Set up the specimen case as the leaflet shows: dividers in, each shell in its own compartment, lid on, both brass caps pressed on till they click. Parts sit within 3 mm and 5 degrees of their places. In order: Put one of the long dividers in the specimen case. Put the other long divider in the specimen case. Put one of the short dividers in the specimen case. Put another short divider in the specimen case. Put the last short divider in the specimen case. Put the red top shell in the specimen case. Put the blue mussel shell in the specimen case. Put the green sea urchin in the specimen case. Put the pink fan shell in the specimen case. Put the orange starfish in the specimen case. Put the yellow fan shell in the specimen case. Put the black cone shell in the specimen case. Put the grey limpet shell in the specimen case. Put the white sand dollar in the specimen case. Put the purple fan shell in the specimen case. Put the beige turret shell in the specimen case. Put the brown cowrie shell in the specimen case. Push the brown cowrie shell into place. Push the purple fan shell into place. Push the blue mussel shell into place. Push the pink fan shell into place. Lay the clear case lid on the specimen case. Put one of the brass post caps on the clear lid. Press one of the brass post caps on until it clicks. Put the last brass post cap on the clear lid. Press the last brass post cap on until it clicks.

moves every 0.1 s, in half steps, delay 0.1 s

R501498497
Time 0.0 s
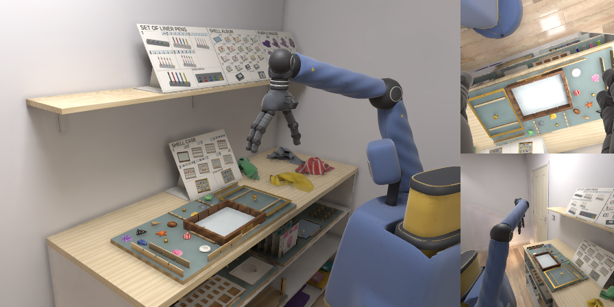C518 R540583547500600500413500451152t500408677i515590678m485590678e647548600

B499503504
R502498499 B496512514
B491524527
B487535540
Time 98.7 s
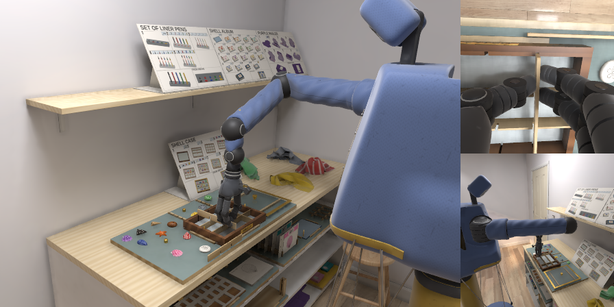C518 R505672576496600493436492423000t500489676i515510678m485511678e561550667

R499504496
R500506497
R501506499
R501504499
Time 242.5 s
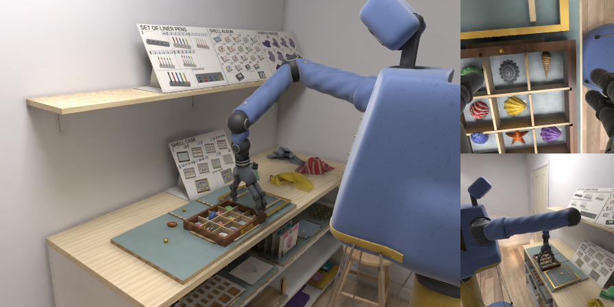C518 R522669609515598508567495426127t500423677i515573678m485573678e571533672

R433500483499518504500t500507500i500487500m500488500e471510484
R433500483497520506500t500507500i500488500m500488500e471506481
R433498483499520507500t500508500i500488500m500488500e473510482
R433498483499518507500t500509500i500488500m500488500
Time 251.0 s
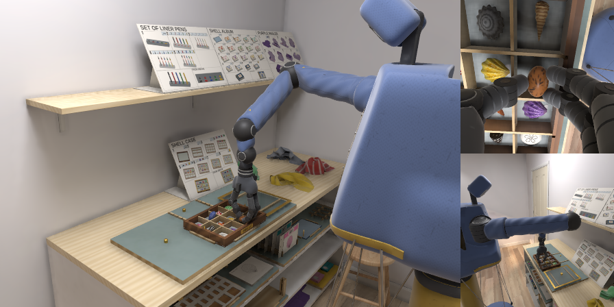C518 R519676595500600500579500438018t500478677i515520678m485518678e571539674

Ri500499500m500499500
Rt500499500i500501500m500501500
Rt500499500i500502500m500502500
hold
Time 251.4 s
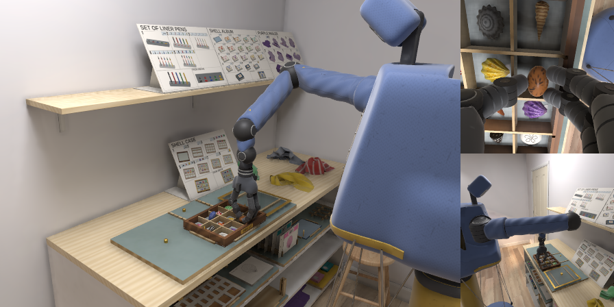C518 R519676595500600500579500438020t500477677i515520678m485519678e571539674

Rm500502500
Rm500502500
hold
hold
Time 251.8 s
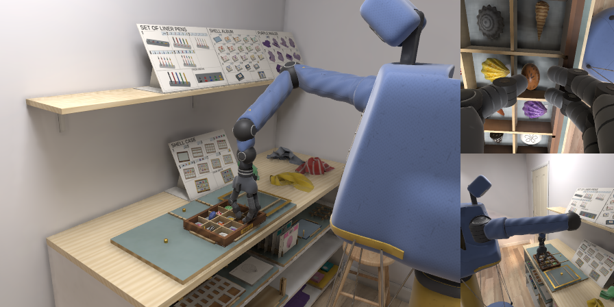C518 R519676595500600500579500438022t500477677i515522678m485521678e571539674

R500490497
R500480497
R501476496
R503478497
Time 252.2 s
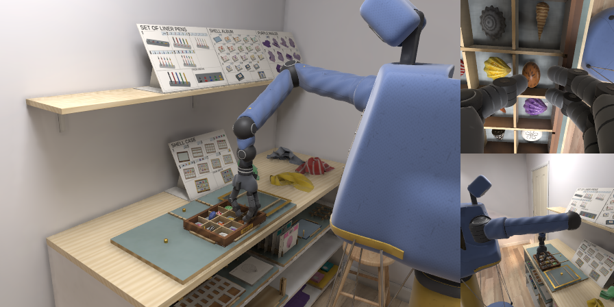C518 R519673595500600500579500438022t500477677i515522678m485522678e571538674

R501486499
R500492497
hold
hold
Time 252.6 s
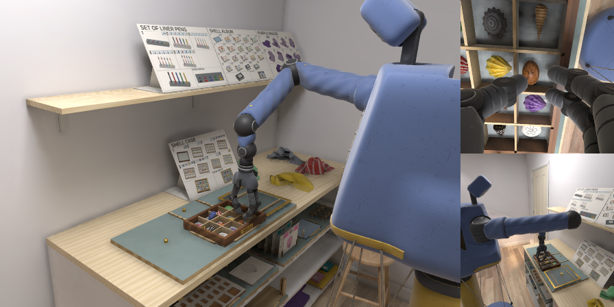C518 R519671595500600500579500438022t500477677i515522678m485522678e572537674

Rt500496500i500504500m500504500
Rt500488500i500513500m500513500
Rt500480499i500520500m500520500
Rt500475499i500526500m500526500
Rt500473500i500527500m500527500
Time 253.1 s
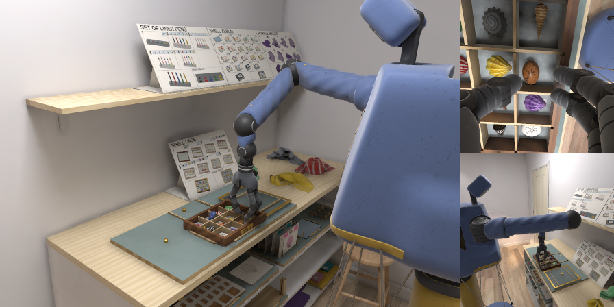C518 R519671595500600500579500438043t500466677i515532678m485532679e572537674

Rt500473500i500528500m500528500
Rt500472500i500528500m500528500
Rt500472499i500527499m500524499
Rt500478500i500520500m500521500
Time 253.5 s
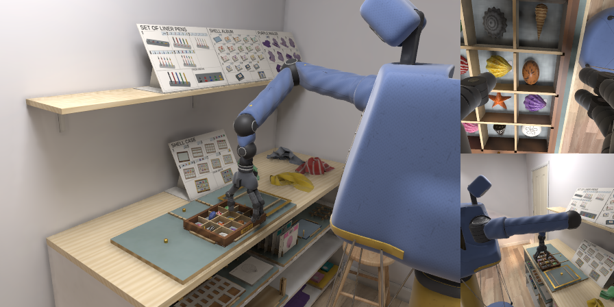C518 R519671595500600500579500438110t500433677i515565679m485565679e572537674

Ri500513500
Rt500495501i500509500m500511500
Rt500495499m500505499
Rt500497499
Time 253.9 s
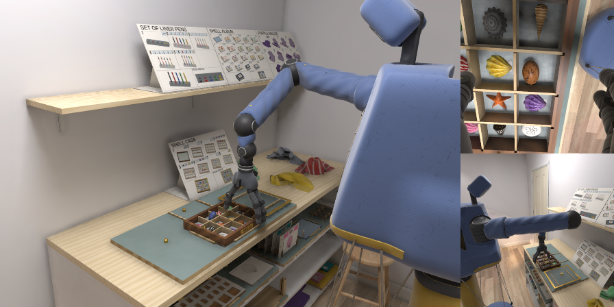C518 R519671595500600500579500438152t500411677i515588679m485588679e572537674

R503498494
R507496484497500497500
R515494470496500493500
R523492453491500489500
